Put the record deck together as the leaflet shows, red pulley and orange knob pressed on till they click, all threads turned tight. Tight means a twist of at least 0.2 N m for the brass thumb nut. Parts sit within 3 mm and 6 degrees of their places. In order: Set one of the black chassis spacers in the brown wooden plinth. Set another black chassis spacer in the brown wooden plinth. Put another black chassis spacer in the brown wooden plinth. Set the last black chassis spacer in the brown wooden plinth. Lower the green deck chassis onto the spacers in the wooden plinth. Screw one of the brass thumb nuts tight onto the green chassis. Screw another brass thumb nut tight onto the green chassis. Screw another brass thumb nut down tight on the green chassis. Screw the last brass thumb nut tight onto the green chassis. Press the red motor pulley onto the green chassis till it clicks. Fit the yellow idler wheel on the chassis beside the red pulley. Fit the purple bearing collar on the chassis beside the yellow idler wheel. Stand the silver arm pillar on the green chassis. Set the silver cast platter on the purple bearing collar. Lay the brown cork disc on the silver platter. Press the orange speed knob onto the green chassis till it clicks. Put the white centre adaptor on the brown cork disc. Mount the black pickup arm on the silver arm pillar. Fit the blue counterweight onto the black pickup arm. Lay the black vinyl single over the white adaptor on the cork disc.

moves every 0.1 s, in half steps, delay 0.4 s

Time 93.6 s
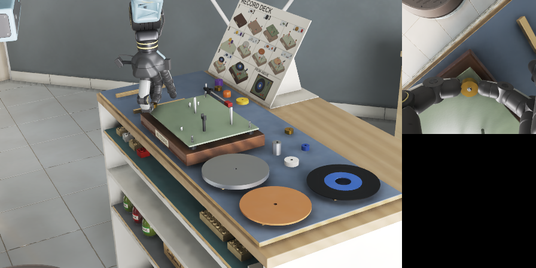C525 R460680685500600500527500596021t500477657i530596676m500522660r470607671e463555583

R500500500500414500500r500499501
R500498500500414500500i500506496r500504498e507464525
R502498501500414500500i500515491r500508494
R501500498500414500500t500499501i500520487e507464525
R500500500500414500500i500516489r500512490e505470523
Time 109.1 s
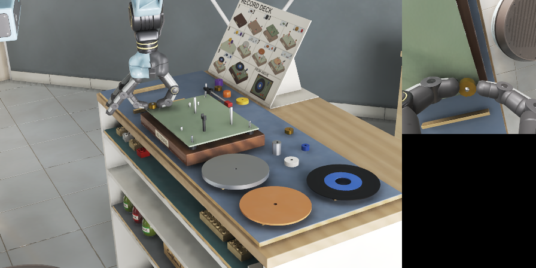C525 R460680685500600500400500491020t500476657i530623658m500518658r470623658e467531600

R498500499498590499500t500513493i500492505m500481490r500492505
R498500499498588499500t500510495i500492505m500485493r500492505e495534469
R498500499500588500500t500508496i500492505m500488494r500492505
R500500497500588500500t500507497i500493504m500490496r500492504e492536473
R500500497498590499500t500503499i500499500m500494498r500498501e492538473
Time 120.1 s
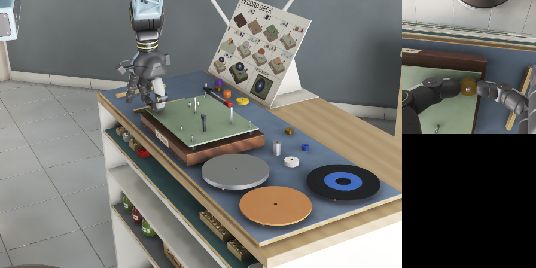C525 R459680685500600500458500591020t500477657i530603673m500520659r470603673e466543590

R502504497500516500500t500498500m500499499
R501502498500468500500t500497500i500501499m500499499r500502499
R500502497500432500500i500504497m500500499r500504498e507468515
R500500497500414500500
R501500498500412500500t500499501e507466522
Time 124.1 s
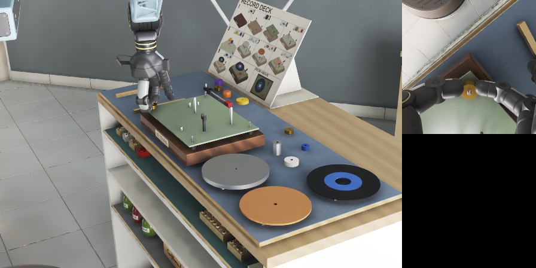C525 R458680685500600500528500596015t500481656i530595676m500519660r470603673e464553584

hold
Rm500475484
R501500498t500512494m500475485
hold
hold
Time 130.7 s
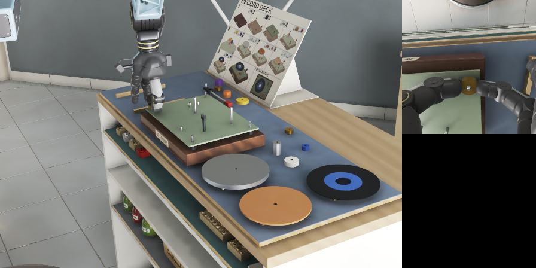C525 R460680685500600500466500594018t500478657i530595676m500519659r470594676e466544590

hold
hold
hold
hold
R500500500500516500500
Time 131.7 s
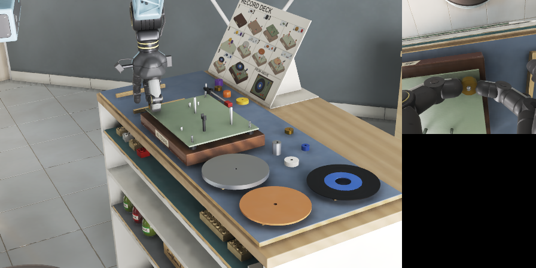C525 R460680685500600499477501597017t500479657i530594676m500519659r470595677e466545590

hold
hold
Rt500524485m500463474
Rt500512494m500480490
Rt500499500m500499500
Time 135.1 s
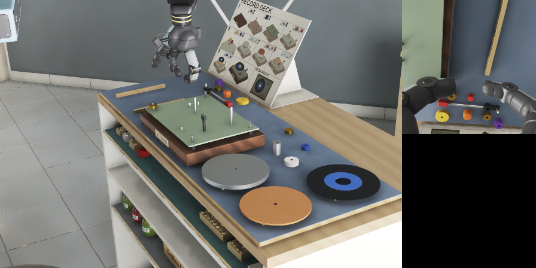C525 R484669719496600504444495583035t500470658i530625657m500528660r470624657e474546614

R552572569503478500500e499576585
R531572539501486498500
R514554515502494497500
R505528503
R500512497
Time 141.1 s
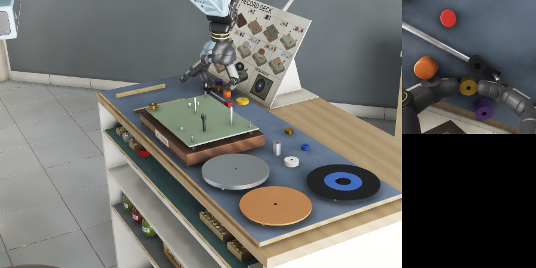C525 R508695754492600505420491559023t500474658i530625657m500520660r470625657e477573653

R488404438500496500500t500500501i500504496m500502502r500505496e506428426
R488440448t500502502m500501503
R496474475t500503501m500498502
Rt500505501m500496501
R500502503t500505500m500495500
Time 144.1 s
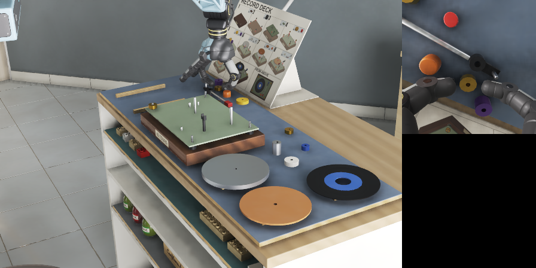C525 R508693753497600501420497559035t500470658i530625657m500528660r470625657e477570655

R500500500
R500502500
R500506500
R498506499
R498506499
R500504500
R500504500
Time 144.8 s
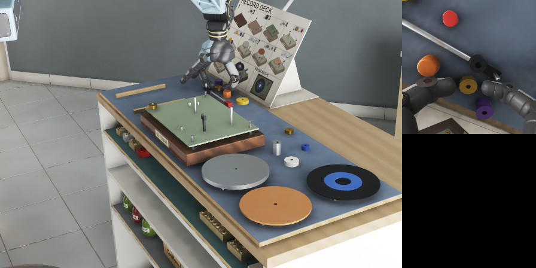C525 R508694753497600501420497559035t500470658i530625657m500528660r470625657e477570655

R500500500
hold
hold
hold
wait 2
R500502500t500504500m500497500
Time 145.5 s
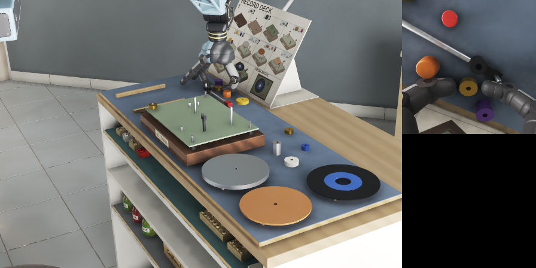C525 R508695753497600501420497559035t500470658i530625657m500528660r470625657e477571655

Rt500506500m500495500
R499504502m500495500
Rm500495500
R497502500t500503500m500495500
Rm500495500
Rt500503500m500495500
Rt500500499m500498499
Rt500502498i500497502m500496497r500498502
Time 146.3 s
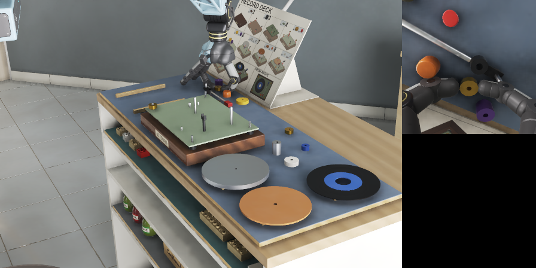C525 R509695753497600501420497560024t500474658i530625657m500522660r470625657e477571655

Rt500504498i500493506m500494496r500493506
Ri500493506r500491508
Rt500505499i500492506m500493498r500491507
R500498500i500492506r500491507
R500486500i500492506r500493505
R501468496t500505498i500492505m500492496r500494504
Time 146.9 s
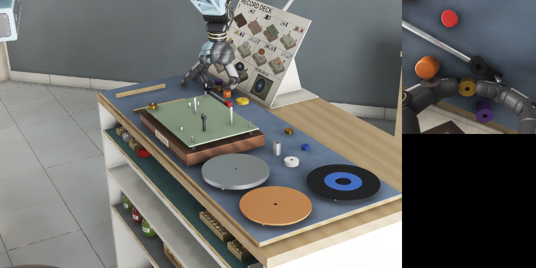C525 R508695753497600501420497559020t500475657i530620661m500518659r470620661e477571655

R497436483i500492505e505454472
R494408467i500492505r500496502e507434451
R486398436500498500500i500492505r500495503
R478406406500494500500r500495503e500418397
R473432378499492502500i500497501r500495503e493436375
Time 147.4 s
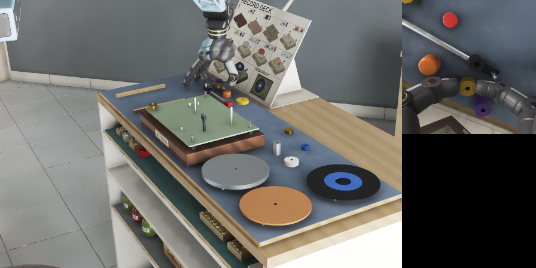C525 R508691753497600501420497559019t500476657i530608670m500518660r470609670e477569655

R471460362499494502500e485450369
R471486362499494502500i500499500e479462375
R471498374499494502500i500496501e477476391
R476510402499494504500
R485522431
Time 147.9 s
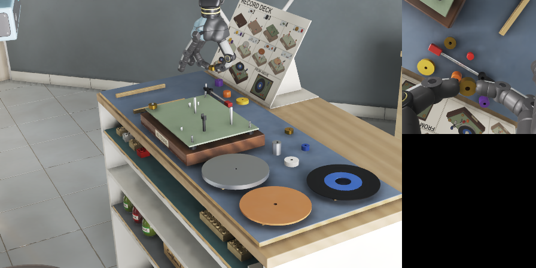C525 R503669731498600502417498556019t500476657i530599675m500518660r470602673e478550633

R494530464499498502500
R498528486
R498518496
hold
R500500500
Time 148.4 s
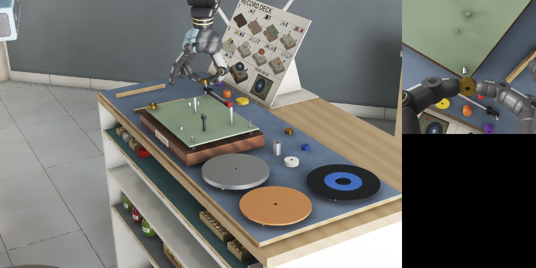C525 R498671706497600502415497552019t500476657i530595676m500518660r470601674e472544607

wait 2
R503502502
R505506503
R505508503e502512501
R502506501e502512501
R500508500
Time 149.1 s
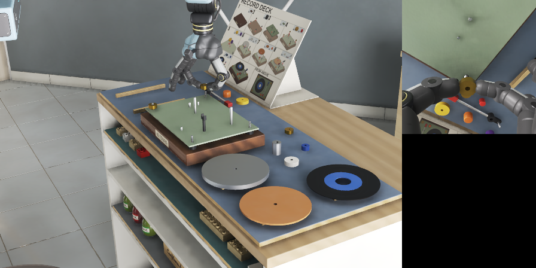C525 R498674705497600501415497552019t500476657i530595676m500518660r470601674e472546607

R498510499
R500512500
R500510500
R500510500
R499510502
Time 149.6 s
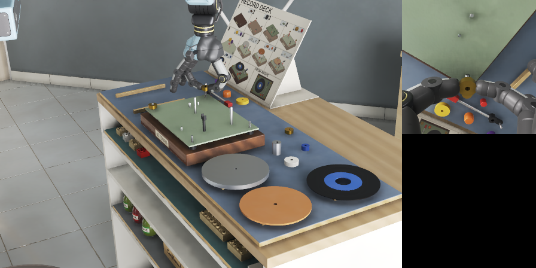C525 R498676705497600501415497552019t500476657i530595676m500518660r470601674e473548607

R499512502
R500512500
R500512500
R500510500
R500498500
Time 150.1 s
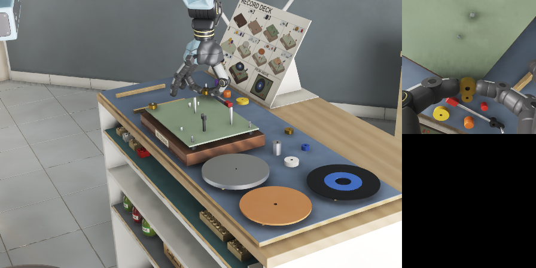C525 R498679705497600501415497552019t500476657i530595676m500518660r470601674e473549608

hold
hold
hold
hold
hold
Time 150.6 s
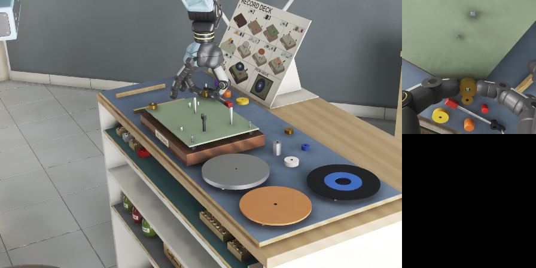C525 R498680705497600501415497552019t500476657i530595676m500518659r470601674e473550609

Rt500502499m500496498
Rt500501500m500499500
R500500500500500497500t500499500m500501500
R501498498496500495500t500503501i500525485r500518488
Ri500524486
R500500500498506499500t500504499i500522485m500495498r500518486
R500500500500534500500t500506497i500504497m500490495r500506495e500500500
R500500500500566500500t500508496i500492505m500485493r500497502e500500500
R500500500500582500500i500492506m500487494r500492506e500502500
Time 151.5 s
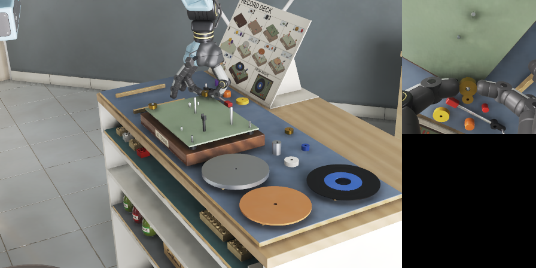C525 R498680705499600501415499552022t500475657i530601673m500520660r470605672e474549609

R500500500500584500500i500492505m500488495r500492506
R500500500500584500500t500506497i500492505m500490496r500492505e500500500
R500498500500586500500i500492505m500491496r500492505
R500500500500586500500t500505498i500493504m500492497r500492505e500500497
R498500499500584500500t500504498i500493504m500494497r500492505e500502497
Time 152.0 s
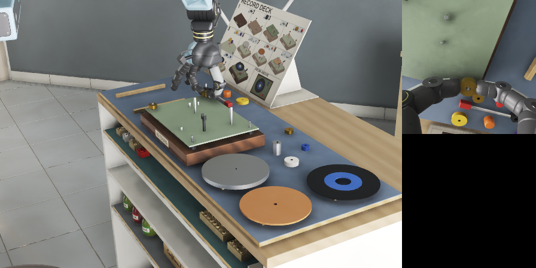C525 R499680705499600500441500581019t500477658i530613665m500519659r470616664e474548610

R498500499500584500500t500503498i500493504m500495498r500492505
R500500500500586500500r500493503e500498500
R500500500500586500500r500497501
R498500499500586500500t500504498i500498501m500493497r500497501e500500500
R497500500500584500500i500498501r500498501e500500500
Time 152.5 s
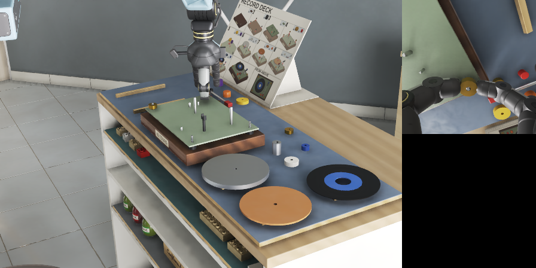C525 R499680705499600500514500599019t500477658i530603672m500519660r470604672e474548610

R497500500500584500500i500497501m500492497r500497501e500502497
R498498499500584500500t500505498
R497500500500586500500t500504498m500493497e500500503
R499500502500586500500t500501499i500501500m500497499r500501500
R499500502500586500500t500499500m500499500e500498500
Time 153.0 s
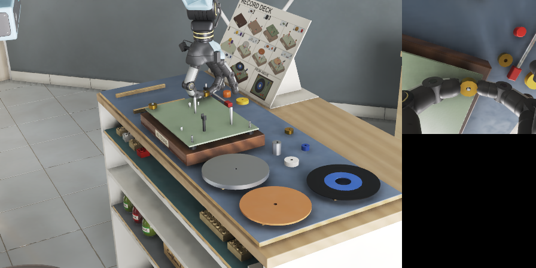C525 R499680705499600500580500560020t500477657i530597675m500520660r470597675e474548610

R499498502500576500500m500501500
R497500500500546500500t500499500
R498502499500508500500t500499500m500501500e500502497
R498500499500464500500t500497500m500501499e499506494
R500500500500432500500m500501499
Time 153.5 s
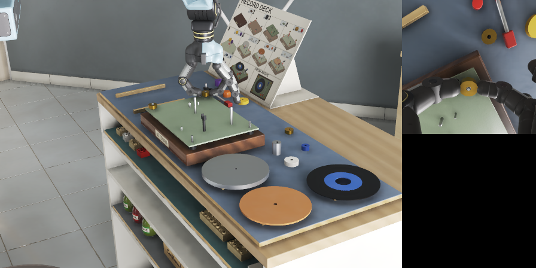C525 R499680705500600500599500487021t500476658i530596676m500520660r470596676e474547611

R500500500500416500500t500499500e500502497
R500500500500414500500
R501500498500416500500e500504497
R500498500500416500500e500504497
R500500500500414500500i500507496r500507496
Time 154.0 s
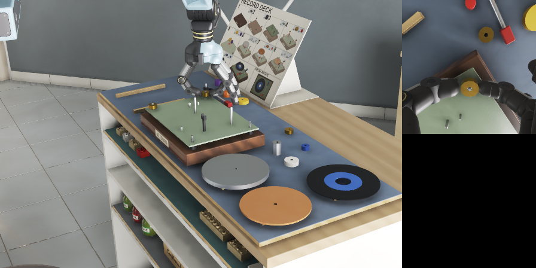C525 R498680705499600500600501492026t500474657i530596676m500523660r470596676e474547611

R500500500500414500500i500517491r500517490e500500497
R500500500500416500500i500517490r500519488e500504497
R500500500500416500500i500516489r500518488e500504497
R500500500500414500500i500513490m500501500r500513491e500500500
R500500500500414500500i500510492r500508494e500500500
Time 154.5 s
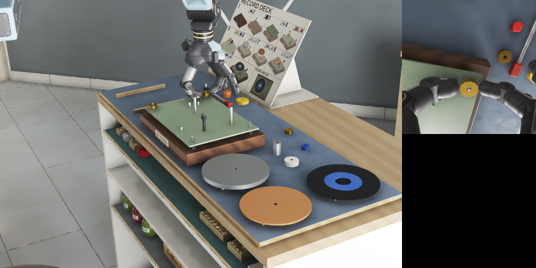C525 R499680705499600500582501558026t500474657i530596676m500524660r470596676e474547611

R500500500500416500500r500504497e500502497
R500498500500416500500e500502497
R500498500500416500500i500501499r500501499e500500500
R500500500500416500500e500500500
R500500500500414500500e500502500
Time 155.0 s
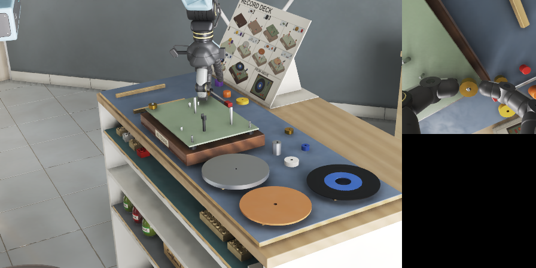C525 R499680705499600500517500599027t500474657i530621660m500524660r470622659e474548610

R500500500500414500500r500502498e500502500
R500500500500426500500t500502500m500498500r500502498
R500500500500458500500t500504500m500495500e500500500
R500500500500496500500t500501500m500499500
R500500500500540500500t500507497i500497503m500489495r500500499e500500500
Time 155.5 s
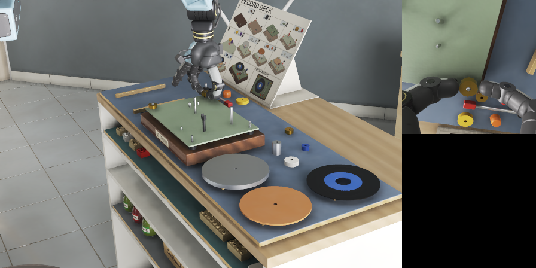C525 R499680705499600500437499578027t500474657i530624657m500524660r470623659e474548610

R499500502498572499500t500516492i500493506m500475485r500497502e500498500
R499500502498584499500t500522486i500493506m500466476r500494505
R500498500500586500500t500519489i500492506m500471481r500494504e500500497
R500498500500586500500t500519490i500492506m500473484r500495503
R500498500500586500500t500516493i500492506m500477488r500496503e500498497
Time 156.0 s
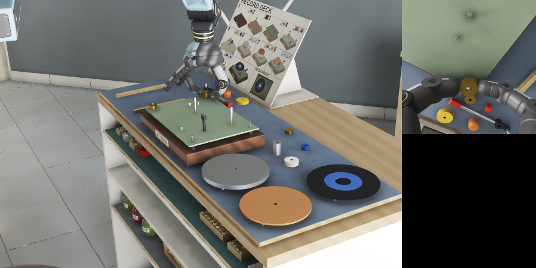C525 R499680705499600500421499562022t500476657i530624658m500521659r470621660e474548610

R500498500500584500500t500513494i500492505m500480490e500500497
R500498500500584500500t500511495i500492505m500484492r500501499
R500498500500584500500t500508496i500493504m500488494e500498500
R499500502500586500500t500507497i500493504m500491496
R498500499500586500500t500505498i500494503m500494498r500497502e500500500
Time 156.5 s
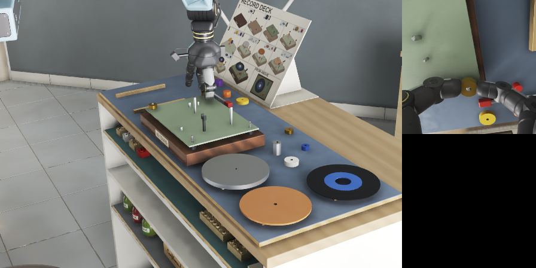C525 R499680705499600500487500599017t500478657i530612667m500519658r470606671e474548611

R500500500500584500500i500495502r500495503e500500500
R499500502500584500500i500496502m500493497r500496502e500502500
R500500500500586500500i500496501r500499500e500500500
R499500502500586500500i500496501m500492497r500499501
R499500502500584500500i500498501r500497502e500498503
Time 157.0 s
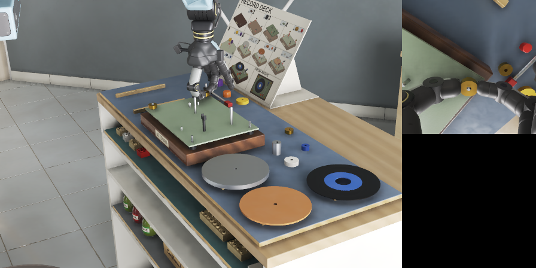C525 R499680705499600500560500580019t500478657i530601674m500520659r470607671e474547611

R499500502500584500500t500506497m500492496r500497501e500500500
R500500500500586500500r500501499e500500500
R500500500500572500500m500491496r500500499
R500500500500540500500r500497501
Rt500506497m500490496
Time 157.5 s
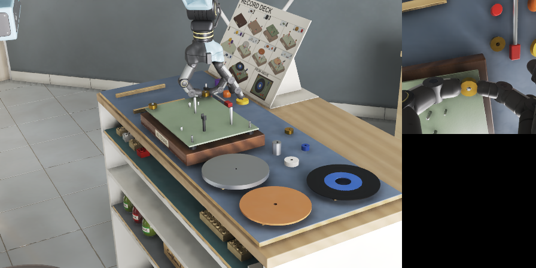C525 R499680705500600500599500515019t500478657i530595676m500520660r470602674e474547611

Rr500495502
R498500499500500500500
hold
hold
Rt500504499m500494498
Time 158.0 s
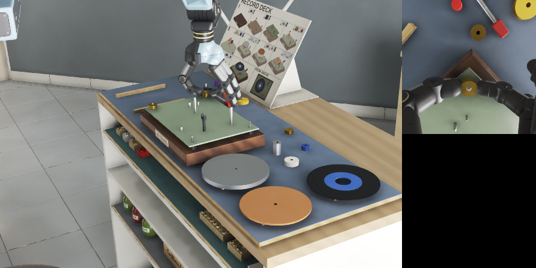C525 R499680705500600500594500467019t500478657i530595676m500520659r470598675e474546611

Rt500501500m500499500
Rt500499500m500501500r500501500
R500500500500494500500
R500500500500466500500t500499500e500504497
R500500500500434500500t500498500m500501500r500499500e500504497
R500500500500418500500t500498500e500504497
R500498500500414500500t500498499m500501499e500502500
R500500500500414500500t500498499e500502497
R500500500500416500500t500499500i500504498r500504498e500502497
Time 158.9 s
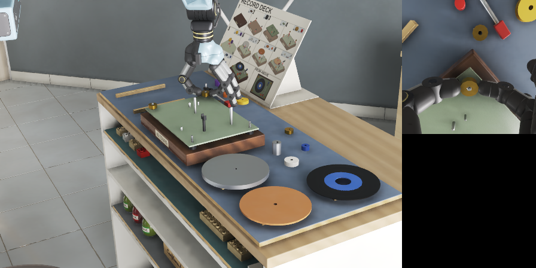C525 R499680705500600500597500476023t500476658i530595676m500522660r470596676e474547611

R500500500500416500500i500516491m500500501r500515492e500502500
R500500500498414499500t500500501i500522487r500517491e500502500
R500500500498414499500i500519488m500500501r500516490
R500500500500416500500i500514490r500514490e501506498
R502498501500416500500i500508493r500512491
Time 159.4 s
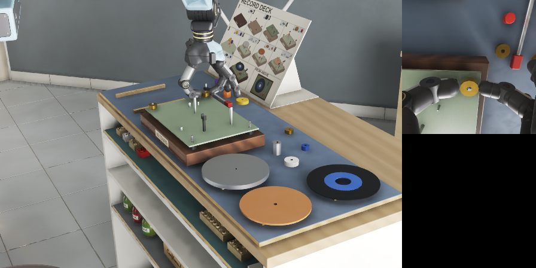C525 R499680705500600500587500550026t500474657i530595676m500523659r470596676e474547610

R500500500500416500500i500505495e500502497
R500500500500414500500i500503497r500504497e500506500
R500500500500414500500
R500498500500416500500e500500500
R500500500500416500500r500501499e500504500
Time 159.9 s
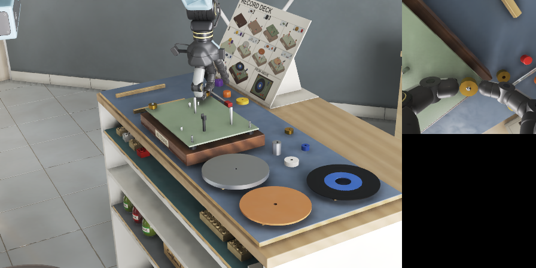C525 R499680705500600500527500596027t500474658i530622659m500524660r470621661e474548610

R500500500500416500500i500505496e500504500
R500498500500416500500r500502498e500500500
R500500500500422500500t500502500i500502498m500498500r500502498
R500500500498452499500t500501500m500499500e500500500
R500500500498492499500t500507497i500496503m500488495r500499500
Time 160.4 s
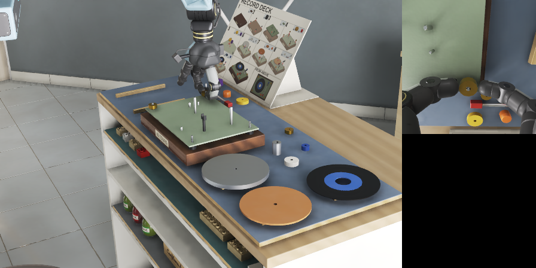C525 R499680705500600500459500591027t500474658i530621660m500524660r470623658e474548610

R500500500500538500500t500516492i500493506m500475486r500497502
R500500500500570500500t500522488i500492506m500467478r500494505e500498500
R500498500500584500500t500518490i500492506m500472482r500494504
R500498500500586500500t500517492i500492506m500474485r500495503e500500497
R500498500500584500500t500514493i500492505m500478488r500496502
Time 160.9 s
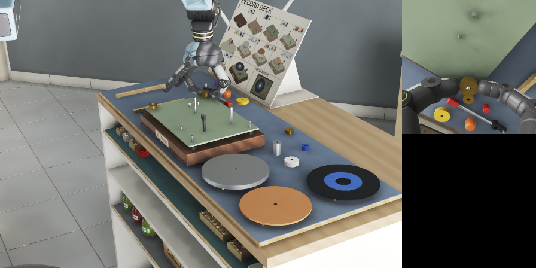C525 R499680705500600500415500553022t500476657i530623658m500521659r470621660e474548610

R500498500500584500500t500511495i500492505m500482491e500502497
R500498500500586500500t500509496i500492505m500486493r500502498
R498500499500586500500t500506497i500492505m500490495e500500497
R500500500500584500500t500504498i500492505m500492497
R500500500500584500500t500503498i500492504m500494497e500500497
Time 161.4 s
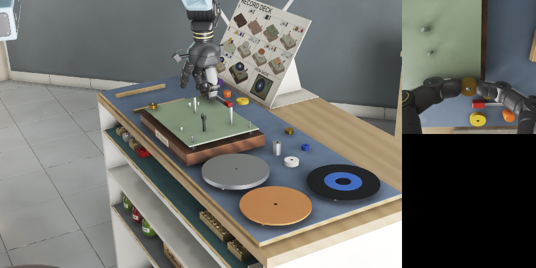C525 R499680705500600500470500595018t500478657i530611667m500519659r470606672e474548610

R499500502500586500500t500503499m500494498
R497500500500586500500e500500500
R498500499500584500500t500505498i500498501m500493497e500502497
R498500499500584500500m500492496
R499500502500586500500e500500500
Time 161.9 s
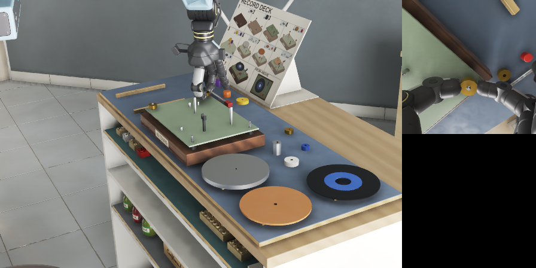C525 R499680705500600500545501589020t500477657i530599675m500520660r470602674e474548611

R499500502500586500500t500504498m500494497r500506497
R500500500500586500500t500501499m500498499r500502499e500500500
R499500502500584500500t500499500m500500501r500499500
R499500502500574500500m500501500e500500500
R500500500500544500500t500499500r500498501
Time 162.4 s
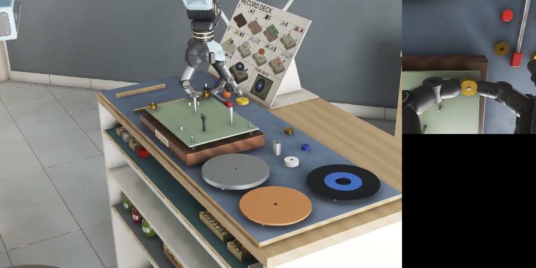C525 R499680705499600500595501532020t500477657i530595676m500520660r470602674e474547611

R500500500500504500500t500499500m500501500r500497502
R500500500500460500500t500497500i500506497m500502500r500501500e500502497
R500500500500428500500r500502499
R498500499500416500500i500506497r500506496e500502497
R500498500500414500500t500500501i500514492r500513491
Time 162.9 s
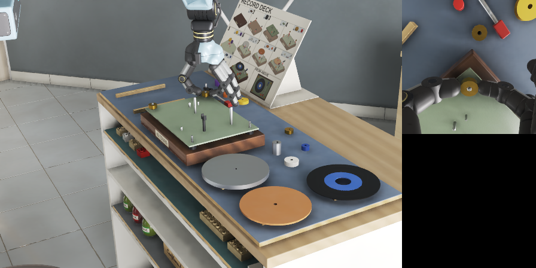C525 R499680705499600500594501467023t500476658i530595676m500522660r470602674e474547611

R500500500500416500500i500516490r500512492e500504497
R500500500500416500500i500516489r500517488
R498500499500414500500i500512490r500510492e499504494
R500498500500414500500i500509493r500509492
R500500500500416500500r500505496e500504497
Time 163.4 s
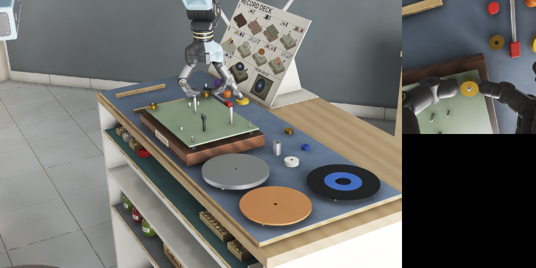C525 R499680705499600500597501524028t500473658i530604672m500524660r470605672e474547611

R502500501500416500500i500503498r500505496
R500500500500416500500r500505496e500504497
R500498500500414500500r500504496e500502497
R498500499500414500500e500504497
R500500500500416500500r500503497e500500500
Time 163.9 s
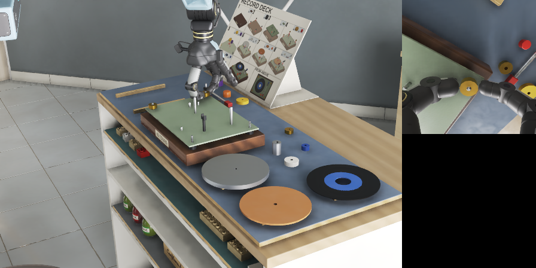C525 R499680705500600500552500585027t500474658i530624657m500524660r470619662e474547611

R500500500500416500500r500505496e500500500
R500500500500416500500e500500500
R500500500500414500500r500503498e500502497
R500500500498414499500e500502500
R500500500498428499500t500503500m500497500
